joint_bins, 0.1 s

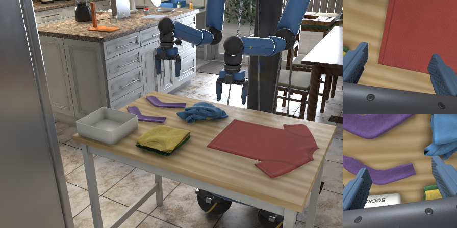R joints 22 -2 116 0 -113 -22, 385 -339 985, 0 0 -100, 0 100 0, 94. L joints -24 18 83 0 -102 24, 508 23 952, 0 0 -100, 0 100 0, 94. Torso joints 816. Base. Camera 1814 457 1505, -80 -44 -41, -47 88 -3

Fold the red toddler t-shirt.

128 128 128 128 128 128 255 128 128 127 128 128 128 255 128 128 128 128
